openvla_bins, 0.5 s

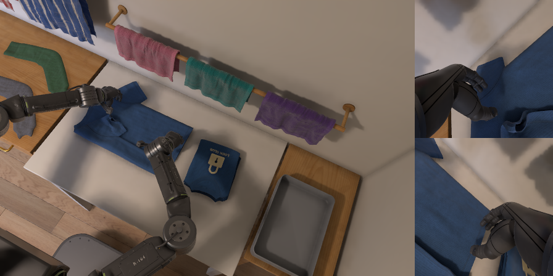R -147 31 1231, -8 42 90, 44 -80 41, 40, tips 13 13 104, 18 65 105, 3 66 105, -10 65 102, -23 68 92. L -381 -142 1289, -8 42 90, -44 80 -41, 40, tips 12 -13 105, 18 -65 105, 3 -66 105, -10 -66 102, -23 -68 92. Base. Camera 1999, 8 -42 -90

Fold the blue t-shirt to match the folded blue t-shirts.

129 127 130 128 128 128 126 128 128 128 128 128 128 128 128 128 128 128 128 128 128 128 129 127 130 128 128 128 126 128 128 128 128 128 128 128 128 128 128 128 128 128 128 128 200 127 129
